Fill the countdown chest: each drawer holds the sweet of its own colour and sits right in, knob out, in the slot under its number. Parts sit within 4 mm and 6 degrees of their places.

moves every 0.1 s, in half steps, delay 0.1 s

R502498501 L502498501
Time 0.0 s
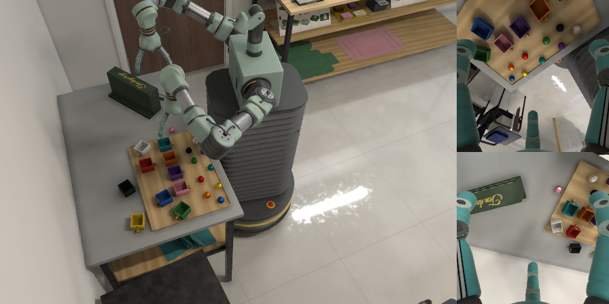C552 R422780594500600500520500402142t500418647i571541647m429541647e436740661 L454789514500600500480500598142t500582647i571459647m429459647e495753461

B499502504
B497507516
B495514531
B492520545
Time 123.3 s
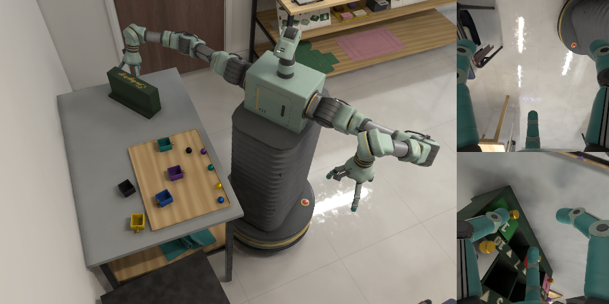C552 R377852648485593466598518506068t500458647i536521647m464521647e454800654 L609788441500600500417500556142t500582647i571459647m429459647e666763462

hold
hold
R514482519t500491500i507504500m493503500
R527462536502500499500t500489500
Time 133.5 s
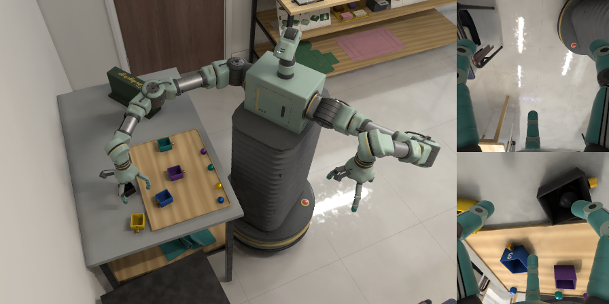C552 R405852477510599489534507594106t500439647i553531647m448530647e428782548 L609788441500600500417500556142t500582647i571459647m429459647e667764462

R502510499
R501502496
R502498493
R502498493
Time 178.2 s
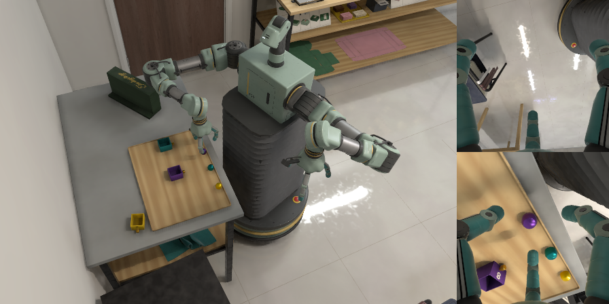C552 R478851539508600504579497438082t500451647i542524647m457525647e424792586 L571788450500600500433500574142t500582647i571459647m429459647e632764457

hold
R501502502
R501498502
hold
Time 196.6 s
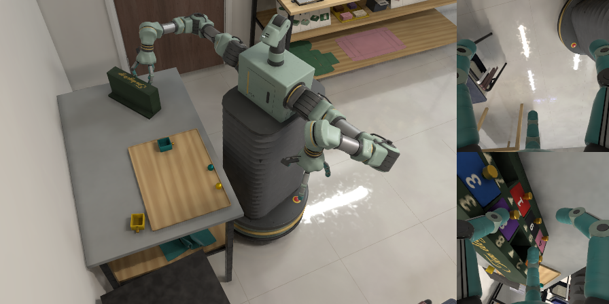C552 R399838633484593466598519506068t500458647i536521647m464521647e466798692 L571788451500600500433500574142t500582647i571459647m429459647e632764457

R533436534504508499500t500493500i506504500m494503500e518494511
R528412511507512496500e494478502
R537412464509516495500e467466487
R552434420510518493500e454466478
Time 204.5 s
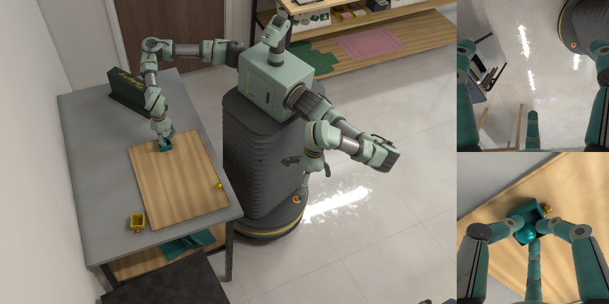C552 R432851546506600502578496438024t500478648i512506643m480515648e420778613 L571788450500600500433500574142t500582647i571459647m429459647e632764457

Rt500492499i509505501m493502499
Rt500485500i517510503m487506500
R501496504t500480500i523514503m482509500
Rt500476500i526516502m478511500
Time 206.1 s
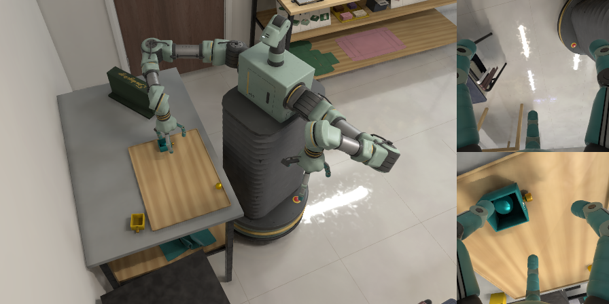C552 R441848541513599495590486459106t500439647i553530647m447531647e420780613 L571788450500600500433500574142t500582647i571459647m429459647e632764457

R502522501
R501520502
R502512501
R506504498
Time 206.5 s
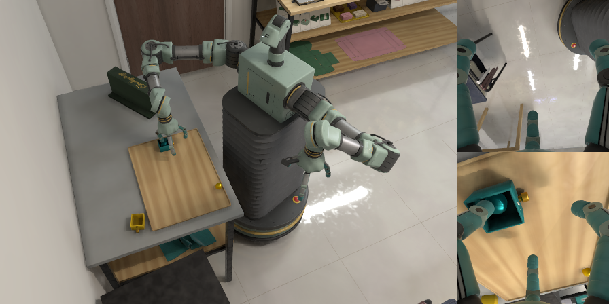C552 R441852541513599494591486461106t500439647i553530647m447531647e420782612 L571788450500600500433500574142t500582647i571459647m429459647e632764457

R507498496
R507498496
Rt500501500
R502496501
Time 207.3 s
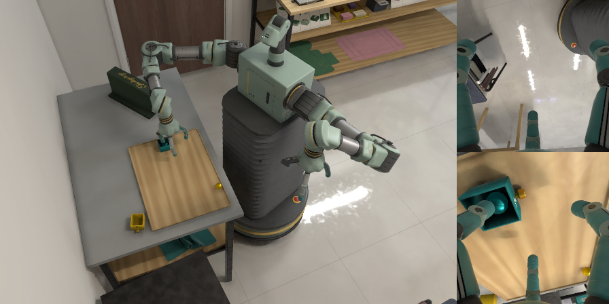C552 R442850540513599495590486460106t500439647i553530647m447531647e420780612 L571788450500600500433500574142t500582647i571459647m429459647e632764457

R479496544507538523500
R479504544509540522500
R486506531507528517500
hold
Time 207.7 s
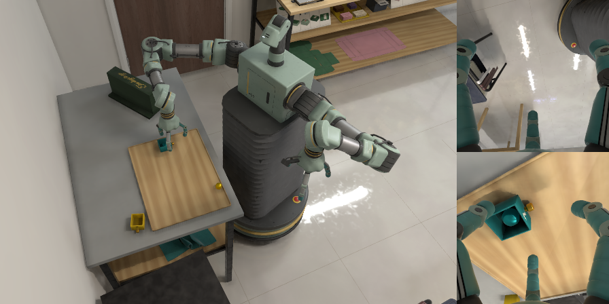C552 R439850546501600497582498443106t500439647i553530647m447531647e420779615 L571788450500600500433500574142t500582647i571459647m429459647e632764457

hold
hold
R501516502496502509500t500504500i497499500m503498500
R501532504494502516500t500512500i491495500m510494500
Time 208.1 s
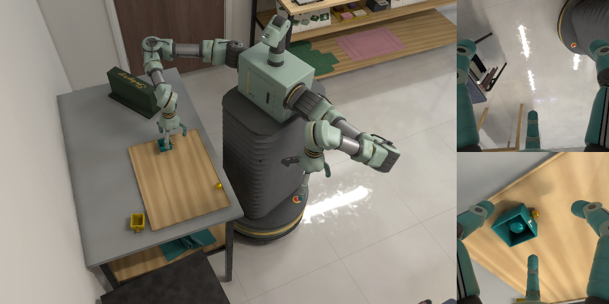C552 R438850548496600499578502438106t500439647i553530647m447531647e420779615 L571788450500600500433500574142t500582647i571459647m429459647e632764457

R504538505493500519500i491495500m510494500
R503530503494500516500t500508500i491494500m510494500
R502518501495500510500t500504500i490494500m510494500
R502510501497500505500t500503500i490494500m510494500
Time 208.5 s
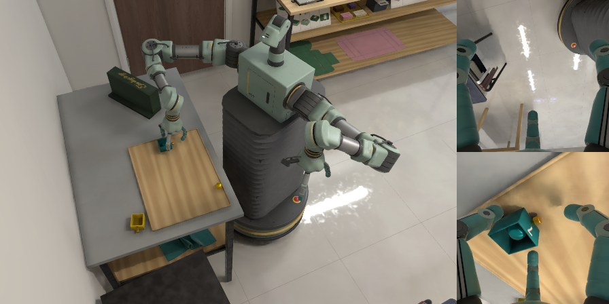C552 R438856548486599495577508437082t500451647i543525647m458524647e420782614 L571788450500600500433500574142t500582647i571459647m429459647e632764457

R502504501499500502500t500507500i489494500m510494500
R501500502t500512500i489494500m511494500
Rt500512500i489494500m510494500
Rt500512500i495497500m505497500
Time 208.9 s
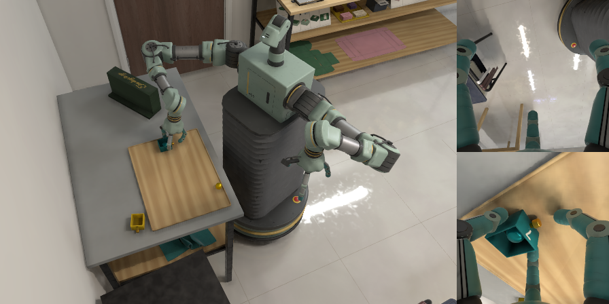C552 R438858548484599494577509437060t500458647i532518647m469518647e420783614 L571788450500600500433500574142t500582647i571459647m429459647e632764457

Rt500502499i498499499m502498499
Rt500504498i496498498m506494497
Rt500506498i493496497m511491496
R501494502t500507498m509492496
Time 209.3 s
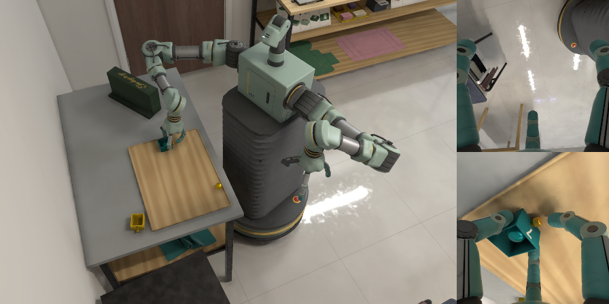C552 R438857548484599494577509437051t500462647i525515646m472518647e420782614 L571788450500600500433500574142t500582647i571459647m429459647e632764457

R501470504t500508498i495497498m508492497e501478502
R498442509m506491497e502460508
R491408528498496501500i499499500e506442536
R482386551498492501500
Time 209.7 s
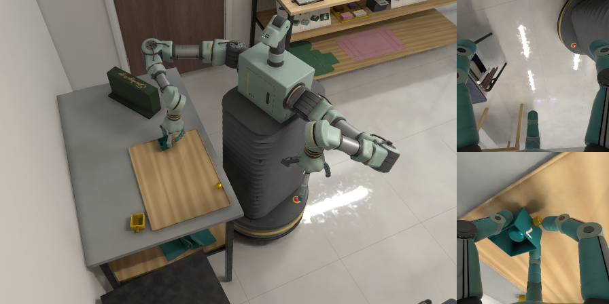C552 R438851549484599494577509437044t500463647i519511644m475518646e420776616 L571788450500600500433500574142t500582647i571459647m429459647e632764457

R468388582498488501500m505490498
R458404606500486500500
R453420622501484502500
R450426629501482502500
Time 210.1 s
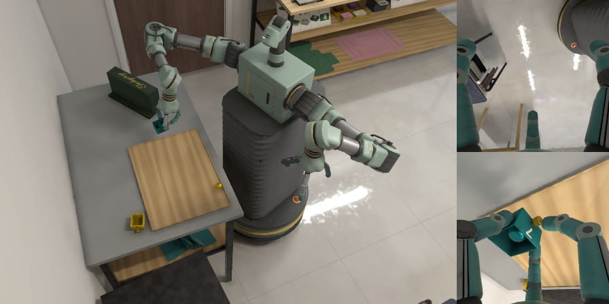C552 R432833563484598492582509443044t500463647i519511644m474518647e425768640 L571788450500600500433500574142t500582647i571459647m429459647e632764457

R450430629499480502500
R450432629499480502500m505489497
R449438632501482502500
R448444634501482502500
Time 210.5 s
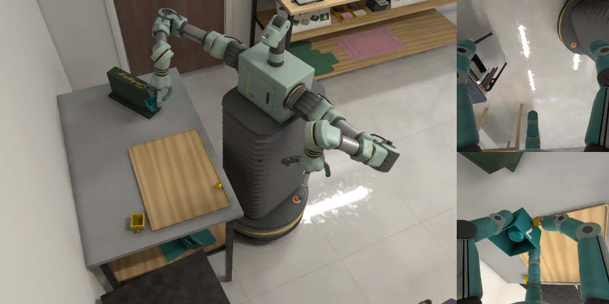C552 R423820586484598489588509453045t500463647i519511644m473518647e437773665 L571788450500600500433500574142t500582647i571459647m429459647e632764457

R444458637501482502500
R443472640501482502500
R442486644501482502500
R442494644501484502500
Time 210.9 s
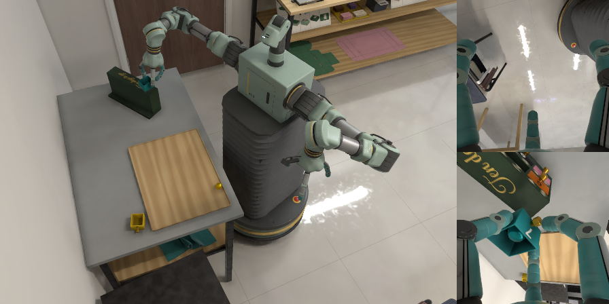C552 R412813611485598486593509463045t500463647i519511644m473517647e449784680 L571788450500600500433500574142t500582647i571459647m429459647e632764457

R442498644501484502500e549546538
R442500644502484501500e540530530
R444506642501484502500e535512525
R446518637502484501500
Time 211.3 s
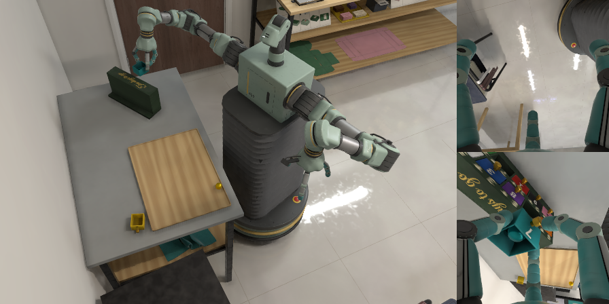C552 R402813637486598483596509474045t500463647i519511644m473517647e457790687 L571788451500600500433500574142t500582647i571459647m429459647e632764457

R455550615501486504500
R465586587503486503500
R479622550502490501500e529540512
R489638520502492501500e523550506
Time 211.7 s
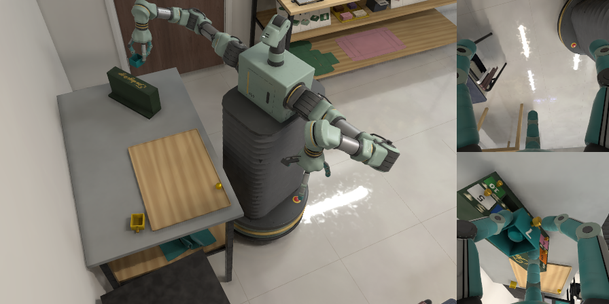C552 R394824656487597482598510483045t500463647i519511644m473517647e463794691 L571788451500600500433500574142t500582647i571459647m429459647e631764457

R490636493501494502500e512550499
R485618477e500538492
R477578465501498502500
R474540462
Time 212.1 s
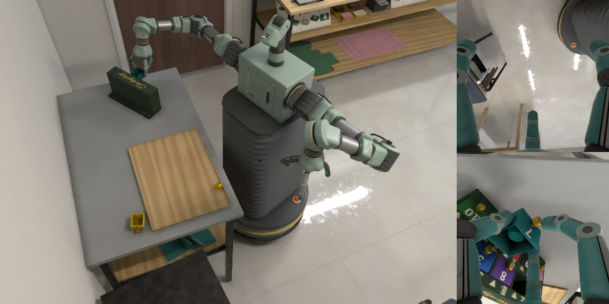C552 R392848655488598481599510486045t500463647i519511644m473517647e464801690 L571788451500600500433500574142t500582647i571459647m429459647e631764457

R481512472
R492500486
hold
R502496501499500502500
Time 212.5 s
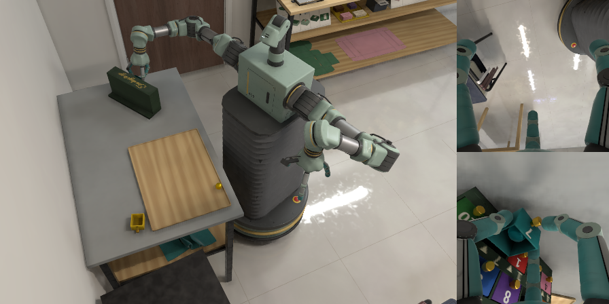C552 R388852650488598482599510487045t500463647i519511644m473517647e461799688 L571788450500600500433500574142t500582647i571459647m429459647e631764457

R502496501
hold
hold
hold
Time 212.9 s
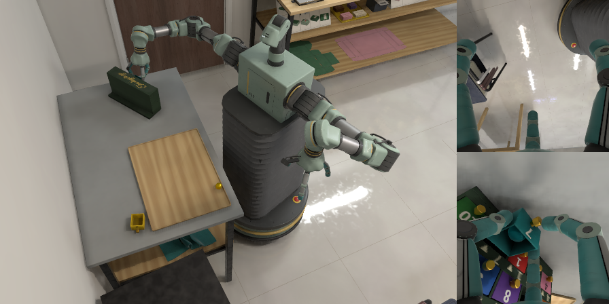C552 R388851650487597481598511487045t500463647i519511644m473517647e461800688 L571788451500600500433500574142t500582647i571459647m429459647e631764457

hold
R504498499
hold
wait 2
R499494496503500497500
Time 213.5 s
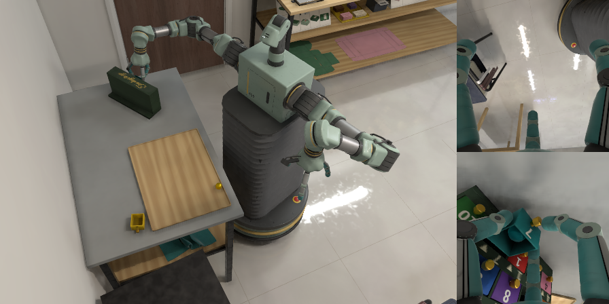C552 R389852650487597481598511487045t500463647i519511644m473517647e461800688 L571788451500600500433500574142t500582647i571459647m429459647e631764457

R498494492505500496500
R495494489
R494496487
R495496489
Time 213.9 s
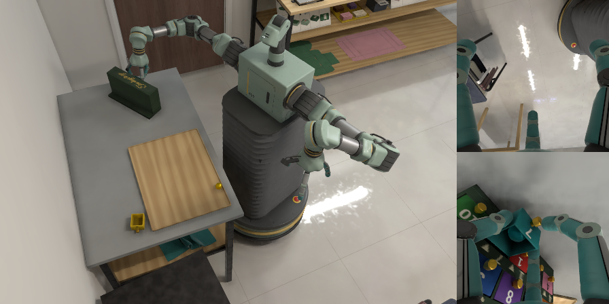C552 R388851648488598484599509487045t500463647i519511644m473517647e459798687 L571788450500600500433500574142t500582647i571459647m429459647e631764457

R495496489
R495498491496502501500
R495498491493502504500e502498501
R496500493486500510500e515512508
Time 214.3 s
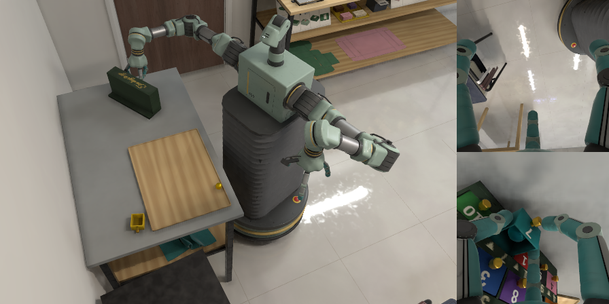C552 R386851646488598482598510486045t500463647i519511644m473517647e458797686 L571788451500600500433500574142t500582647i571459647m429459647e631764457

R498500492482500516500
R498502492478500517500
R498502492478500517500
R496500495481500514500
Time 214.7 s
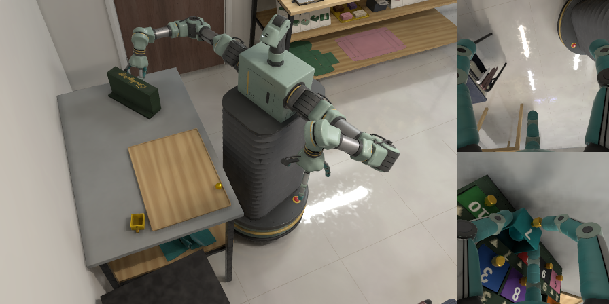C552 R385852644479593470597517484045t500463647i519511644m473517647e463802688 L571788451500600500433500574142t500582647i571459647m429459647e632764457

R498500494486500510500
hold
R499496496
R501496498499500502500
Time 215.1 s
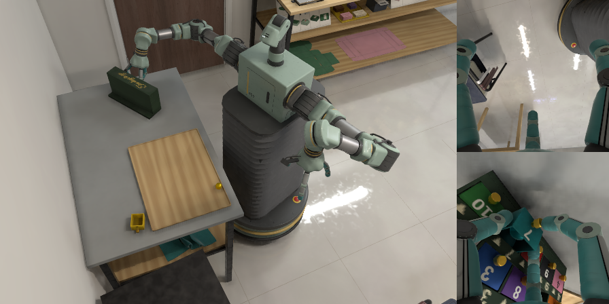C552 R384853643475590465596520483045t500463647i519511644m473517647e465805689 L571788451500600500433500574142t500582647i571459647m429459647e631764457

hold
hold
hold
hold
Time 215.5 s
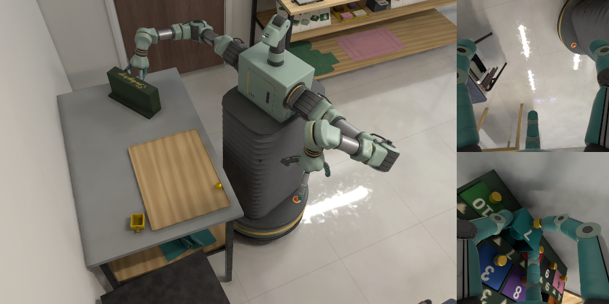C552 R384853643474590465596521483045t500463647i519511644m473517647e465805689 L571788451500600500433500574142t500582647i571459647m429459647e631764457

R502496501500500500500t500506499i500501500m505493498
Rt500502500i500501500m501497500
R503496503t500499500i501500500m499500500
Rt500498500i502501500m498501500
R506496505502498499500t500497499i503501500m497501499
R507496508502494499500t500496500i504502501m497502500
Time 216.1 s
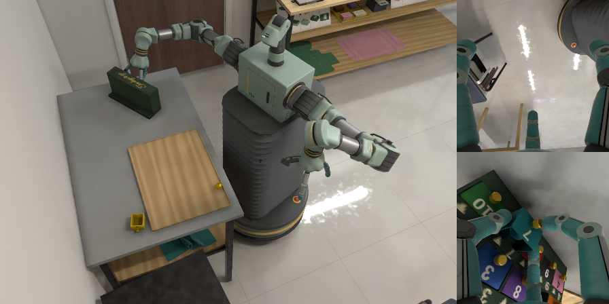C552 R385852644474590465596521483050t500460647i520512644m471519647e465805689 L571788451500600500433500574142t500582647i571459647m429459647e631764457

R512494519506488498500t500494500i513508502m493503500
R517494528505484496500t500497500i514508502
R518494532507482496500t500501500
R519494530507482496500m498500500
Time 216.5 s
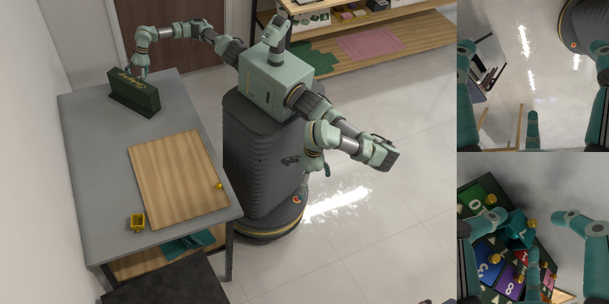C552 R387852648479592466598520493067t500456647i533519646m464521647e466803690 L571788451500600500433500574142t500582647i571459647m429459647e631764457

R523496520506482498500i503502500
R526496509504480499500e510502505
R528498496500484500500
R525496486500490500500
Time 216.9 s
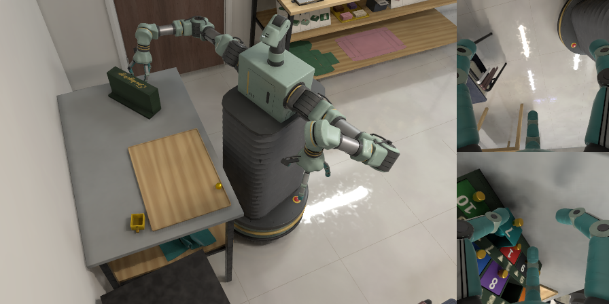C552 R391852650484593466598519504068t500458647i536521646m464521647e467803691 L571788451500600500433500574142t500582647i571459647m429459647e631764457

R513498480
R499498475
R488498472
R483496472
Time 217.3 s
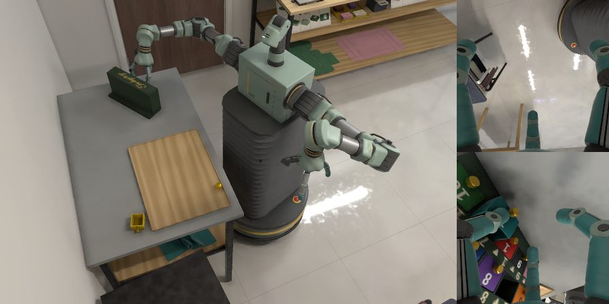C552 R392852646485593466598519506068t500458647i536521646m464521647e466802691 L571788451500600500433500574142t500582647i571459647m429459647e631764457

R482496474
R484496475
R488496481
R492496488
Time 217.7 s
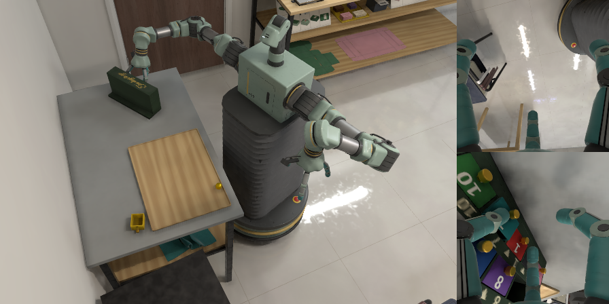C552 R388852641485593466598519506068t500458647i536521646m464521647e462800689 L571788451500600500433500574142t500582647i571459647m429459647e631764457

R496498493
R499498498
hold
hold
R516482520500496500500t500491500i507504501m493504500e514510506
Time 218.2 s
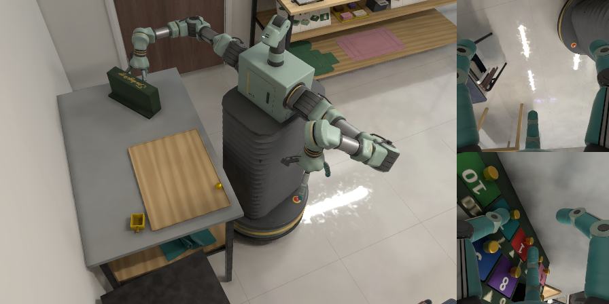C552 R388852640485593466598519506067t500458647i536521646m464521647e461800688 L571788451500600500433500574142t500582647i571459647m429459647e631764457

R528460538502492499500
R528420540502484499500t500494500
R520384525504478499500t500499500
R513360502506470498500e468442491
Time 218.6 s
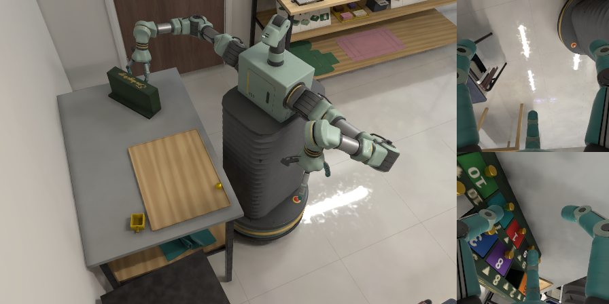C552 R392840647487593466597519514083t500450647i543525647m457524647e464798691 L571788451500600500433500574142t500582647i571459647m429459647e632764457

R517360478508466498500e455442480
R532384445508462498500e455456476
R550416416510460497500
R566452393508458498500
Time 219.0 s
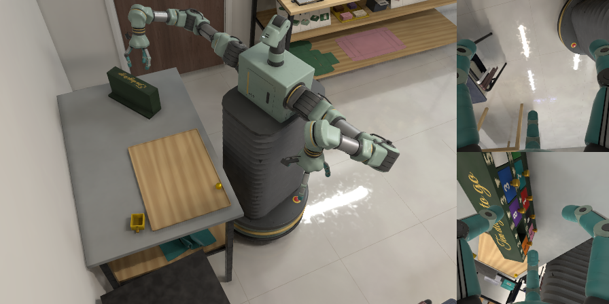C552 R397819639495595468592516536083t500450647i543525647m457525647e458789687 L571788450500600500433500574142t500582647i571459647m429459647e631764457

R575478380508460498500
R580492374508460498500
R579496372508460500500
R579498372506460500500
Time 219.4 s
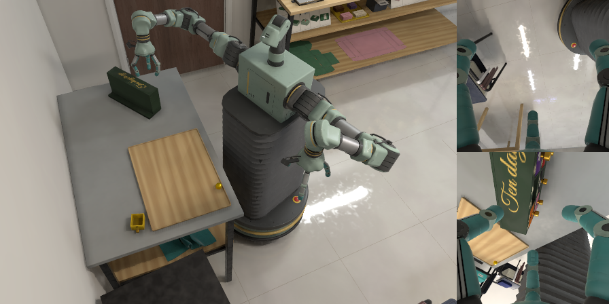C552 R411817617503597474580513559083t500450647i543525647m457525647e451784682 L571788451500600500433500574142t500582647i571459647m429459647e631764457

R579500372506460500500
R579506372506460500500
R580512374507458502500e435450419
R578520375505454503500
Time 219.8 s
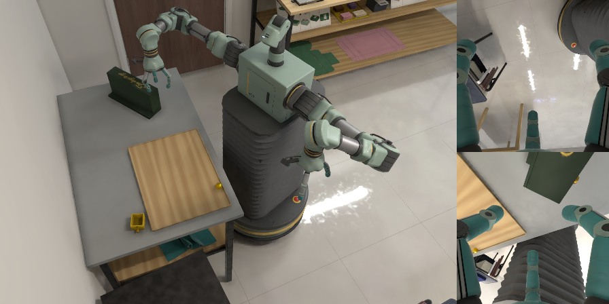C552 R425818594508598481562510578083t500450647i543525647m457525647e440777670 L571788450500600500433500574142t500582647i571459647m429459647e631764457

R577524377506452505500
R577532377506450505500
R577534379506448507500
R577536379506448507500e444468345
